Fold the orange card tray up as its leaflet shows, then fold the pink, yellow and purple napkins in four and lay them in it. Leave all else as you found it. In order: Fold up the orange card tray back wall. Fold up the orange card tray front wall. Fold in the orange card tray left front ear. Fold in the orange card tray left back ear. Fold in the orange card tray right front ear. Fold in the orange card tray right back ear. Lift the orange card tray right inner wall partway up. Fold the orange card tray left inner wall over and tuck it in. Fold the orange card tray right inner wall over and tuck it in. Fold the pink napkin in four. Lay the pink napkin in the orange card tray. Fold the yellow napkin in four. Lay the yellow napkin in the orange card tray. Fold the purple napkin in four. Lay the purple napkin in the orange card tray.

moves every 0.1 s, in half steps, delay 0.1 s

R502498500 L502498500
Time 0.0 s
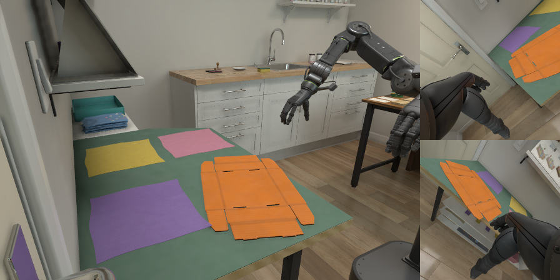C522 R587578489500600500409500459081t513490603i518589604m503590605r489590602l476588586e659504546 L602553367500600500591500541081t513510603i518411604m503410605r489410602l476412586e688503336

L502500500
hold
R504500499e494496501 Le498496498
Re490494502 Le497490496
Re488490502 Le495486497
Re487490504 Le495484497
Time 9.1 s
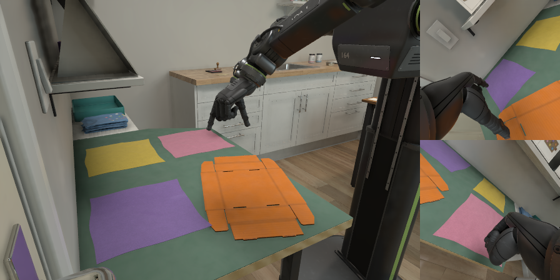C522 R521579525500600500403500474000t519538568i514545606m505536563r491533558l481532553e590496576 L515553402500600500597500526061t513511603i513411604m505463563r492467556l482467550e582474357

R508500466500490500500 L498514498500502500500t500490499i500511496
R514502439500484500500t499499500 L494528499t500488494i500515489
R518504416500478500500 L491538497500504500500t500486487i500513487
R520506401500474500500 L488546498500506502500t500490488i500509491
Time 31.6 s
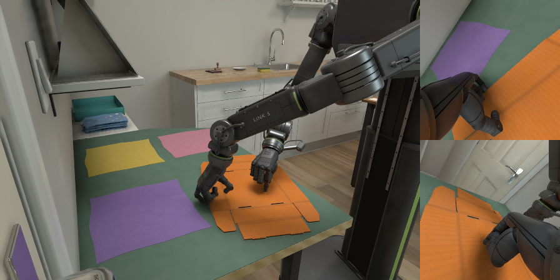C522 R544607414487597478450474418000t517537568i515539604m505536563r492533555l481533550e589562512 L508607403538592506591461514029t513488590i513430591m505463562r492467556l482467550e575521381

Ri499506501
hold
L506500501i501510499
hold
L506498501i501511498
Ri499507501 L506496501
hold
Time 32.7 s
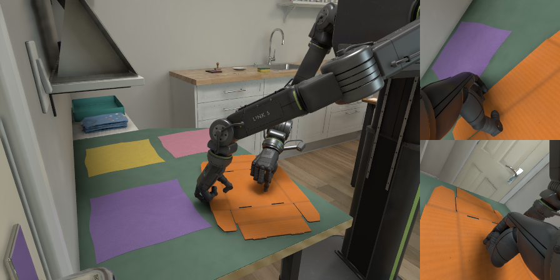C522 R544607414487597478450474418000t517537568i515539604m505536563r492533555l481533550e589562512 L508607403538592506591461514028t513488590i513432592m505463562r492467556l482467550e575521380

Ri498510502
L504494501
Ri498511502 L506494501
Ri498511502 L506494501
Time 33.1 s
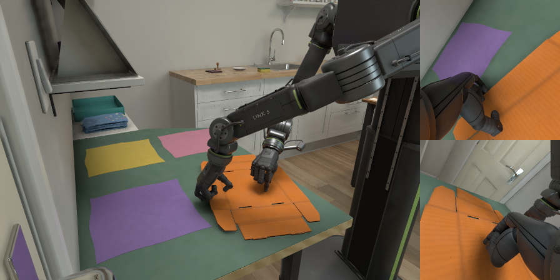C522 R544607414487597478450474418000t517537568i515539604m505536563r492533555l481533550e589562512 L508606403538592506591461514028t513488590i513433592m505463562r492467556l482467550e575520380

Ri498512502 Li500504499
Ri498512502 L502496500i499494501
Ri498512502 Li499492502
Ri498513502 Li499493501
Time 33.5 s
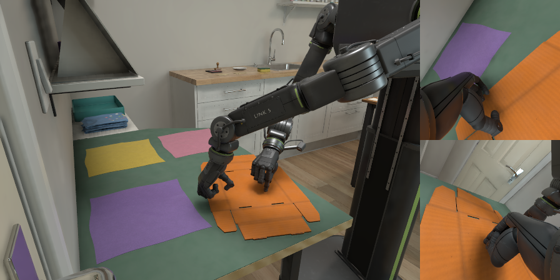C522 R544607415487597478450474418000t517537568i514541605m505536563r492533555l481533550e589562512 L509605403538592506591461514024t513488590i514440590m505463562r492467556l482467550e575520379

Ri498514502
hold
hold
L495500497501506504500
L493502495499510508500
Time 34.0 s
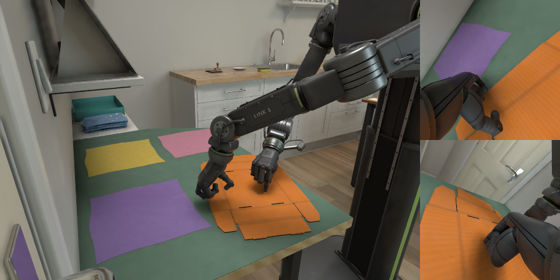C522 R544607415487597478450474418000t517537568i514542605m505536563r492533555l481533550e589562512 L509605403538592506591461514027t513488590i513433591m505463562r492467556l482467550e575520379

L491504493498514511500
L491506495498514511500
L491510495500514510500
Ri498512502 L495512497499512508500
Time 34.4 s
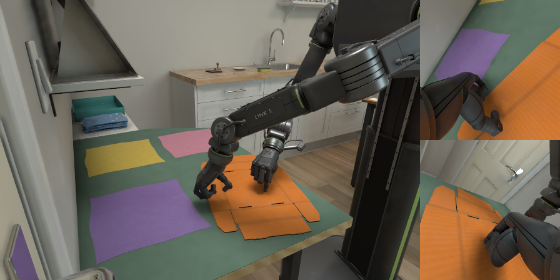C522 R544607415487597478450474418000t517537568i514542605m505536563r492533555l481533550e589562512 L507605402534594503594466508027t513488590i513433591m505463562r492467556l482467550e575520378

L497516496501510506500
L499516496501508504500
L500512498501504504500
hold
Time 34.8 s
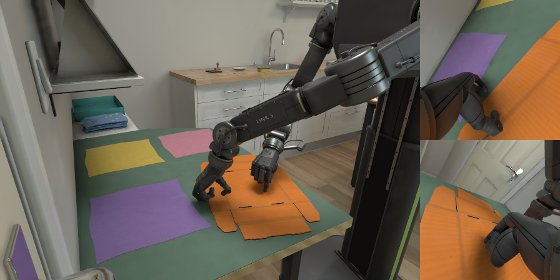C522 R544607415487597478450474418000t517537568i514542605m505536563r492533555l481533550e589562512 L506608402530595501595470502027t513488590i513433591m505463562r492467556l482467550e576522379

hold
hold
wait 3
Ri498511502 L500500498
hold
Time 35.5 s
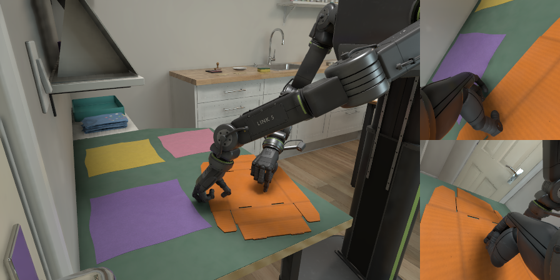C522 R544607415487597478450474418000t517537568i514542605m505536563r492533555l481533550e589562512 L506609402529596501596471501027t513488590i513433591m505463562r492467556l482467550e576522379

hold
hold
L502500500
L504502499
L506502501
